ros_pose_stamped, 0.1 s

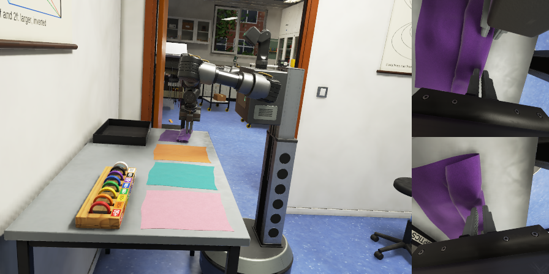R 403 -61 48, 2 22 -97, -100 8 -1, 11. L 411 24 46, -1 -22 -97, -100 8 0, 7. Base. Camera 510 1767 464, -11 -96 -25, -99 9 9
right_pose: {position: {x: 0.4033, y: -0.0611, z: 0.0475}, orientation: {x: -0.675, y: 0.729, z: 0.074, w: 0.085}}
right_gripper: {position: 0.0113}
left_pose: {position: {x: 0.4110, y: 0.0239, z: 0.0462}, orientation: {x: 0.672, y: -0.732, z: 0.077, w: 0.081}}
left_gripper: {position: 0.0068}
base: {forward: 0.0000, left: 0.0000, turn_left: 0.000}

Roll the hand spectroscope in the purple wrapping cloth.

right_pose: {position: {x: 0.4044, y: -0.0612, z: 0.0381}, orientation: {x: -0.675, y: 0.729, z: 0.075, w: 0.085}}
right_gripper: {position: 0.0125}
left_pose: {position: {x: 0.4123, y: 0.0241, z: 0.0377}, orientation: {x: 0.673, y: -0.731, z: 0.077, w: 0.082}}
left_gripper: {position: 0.0084}
